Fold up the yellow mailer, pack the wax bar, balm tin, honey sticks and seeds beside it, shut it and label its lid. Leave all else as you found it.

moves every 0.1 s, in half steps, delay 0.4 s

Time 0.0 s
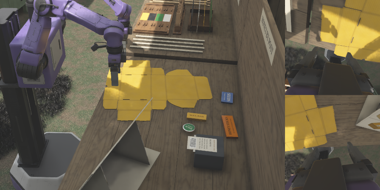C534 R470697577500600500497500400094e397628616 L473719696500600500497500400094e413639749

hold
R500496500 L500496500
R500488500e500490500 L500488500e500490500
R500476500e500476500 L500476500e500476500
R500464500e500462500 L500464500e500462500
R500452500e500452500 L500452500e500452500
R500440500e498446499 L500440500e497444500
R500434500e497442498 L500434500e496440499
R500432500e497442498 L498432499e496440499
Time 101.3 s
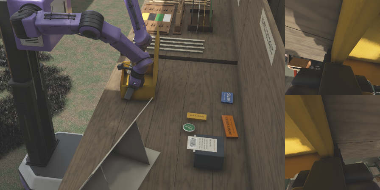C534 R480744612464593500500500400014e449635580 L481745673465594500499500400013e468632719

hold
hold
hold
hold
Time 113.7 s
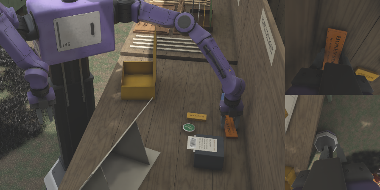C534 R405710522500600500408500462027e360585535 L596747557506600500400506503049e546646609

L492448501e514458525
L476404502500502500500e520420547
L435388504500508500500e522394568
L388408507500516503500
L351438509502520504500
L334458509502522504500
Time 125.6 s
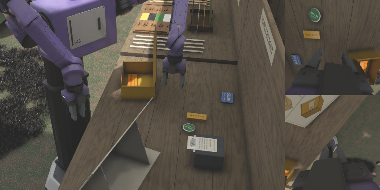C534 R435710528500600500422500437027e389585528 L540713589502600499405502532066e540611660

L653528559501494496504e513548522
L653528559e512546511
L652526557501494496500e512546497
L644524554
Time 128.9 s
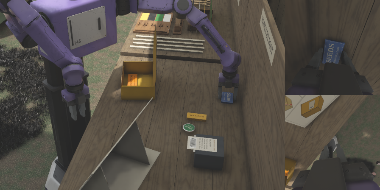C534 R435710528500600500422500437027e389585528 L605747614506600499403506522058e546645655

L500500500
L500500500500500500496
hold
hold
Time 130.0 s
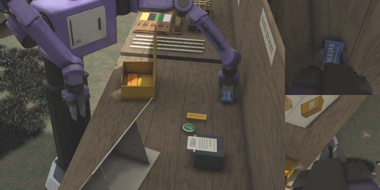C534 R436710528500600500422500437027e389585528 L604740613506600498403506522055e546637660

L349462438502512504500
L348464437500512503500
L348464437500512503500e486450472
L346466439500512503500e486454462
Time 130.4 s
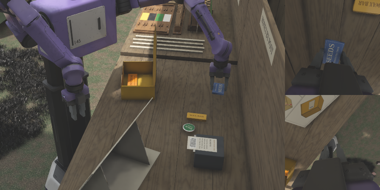C534 R435710528500600500422500437027e389585528 L586728605505600498404506526055e544626665

L345468440500512503500e483456453
L344470442502512504500e480456443
L344472445502510504500e476458435
L343474446500510503500e472460427
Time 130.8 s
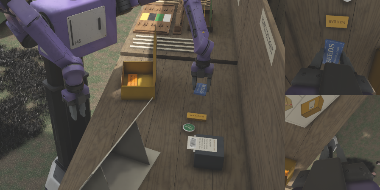C534 R435710528500600500422500437027e389585528 L559721594504600498406504533055e542617661

L342474448500512503500e467460421
L341476449500512503500e463464415
L341480452500512503500e457468411
L339490458500512503500e451474409
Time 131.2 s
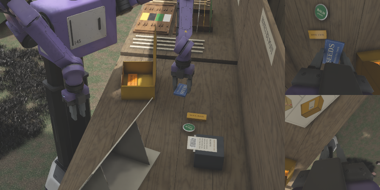C534 R435710528500600500422500437027e389586528 L538717585503600499408503538055e539610651

L338500467500512503500e446482405
L343510476500510503500
L355516485500510503500
L380518491500508503500
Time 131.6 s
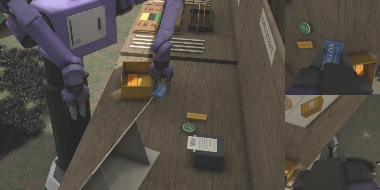C534 R435710528500600500422500437027e389585528 L514714577502600499410502544055e532605637

L405516494500506503500
L441512496500504503500
hold
L490502500
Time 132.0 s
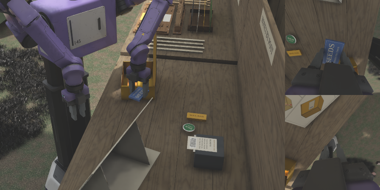C534 R435710528500600500422500437027e389585528 L490715573502600499413502549055e523603623

hold
hold
hold
hold
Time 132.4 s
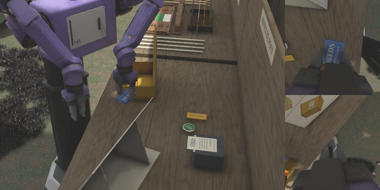C534 R435710528500600500422500437027e389585528 L480717572500600500414501551055e519603618

B499500505
B498500513
B496500522
B494500531
B492500539
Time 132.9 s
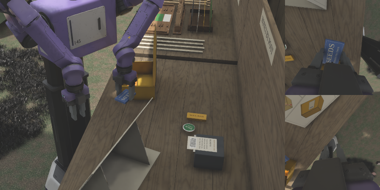C534 R435710528500600500423500437027e389585528 L480717573500600500414500551055e519603619

B491500547
R500500503 B489499555
R502500501 B488499562
L500500503 B487499567
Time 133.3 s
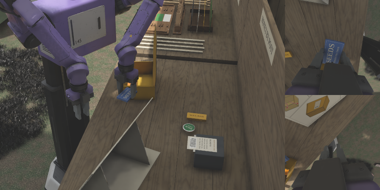C534 R441710531500600500427500431027e397585527 L483717579500600500410500544055e518603629

B486499571
B485499575
B485499579
B484499581
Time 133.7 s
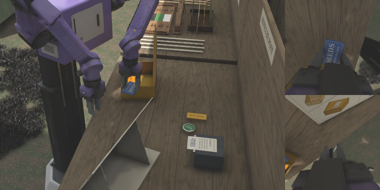C534 R454710540500600500440500420027e412585529 L487717594500600500404500529055e513603650

B484499583
B484499583
B484499582
B484499580
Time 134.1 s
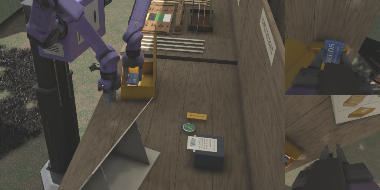C534 R469710555500600500460500408027e430585534 L488717615500600500400500506055e500603676

B485499577
B486499574
R500500500 B487499569
B488499563
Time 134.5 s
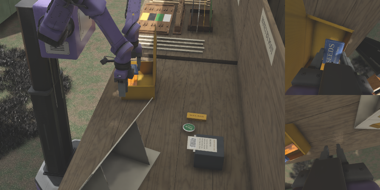C534 R480710574500600500483500401027e448585545 L484717637500600500402500482055e481603700

B489499557
B490499550
B491499542
B493499533
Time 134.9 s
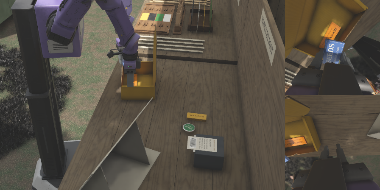C534 R486710593500600500505500400027e461585557 L477717655500600500408500461055e461603715

R500500497 B495499525
L501500498 B497499516
L502500497 B499499508
hold
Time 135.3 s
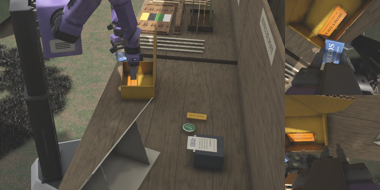C534 R488710606500600500519500402027e467585566 L469717666500600500415500448055e446603723

hold
hold
hold
R528504456500504500508 L518504479500518500500 B500500500
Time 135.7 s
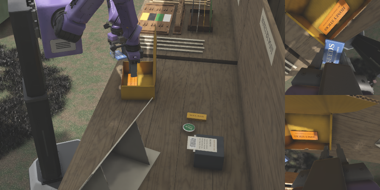C534 R488710610500600500523500403027e468585568 L467717669500600500417500445055e443603724

R557510410500508500516 L538510459500538500500
R582514372500512500500e488536399 L555514439500552500500
R595520359500514500513e487546396 L564516430500558500500
R605522361500514500500e495554406 L565516429500558500500
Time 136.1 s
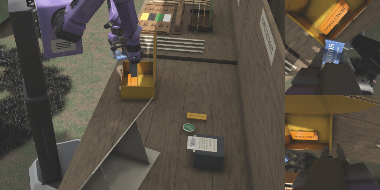C534 R488710609500600500523500403027e468586567 L467717669500600500417500445055e443603723

R612524372498514499514e507562423 L562516434500558500500
R623526384498514499500e521568441 L552514444498550499500
R631530393498514499504e532576457 L542510454498542499500
R639534399498514499500e543582472 L528506469498528499500
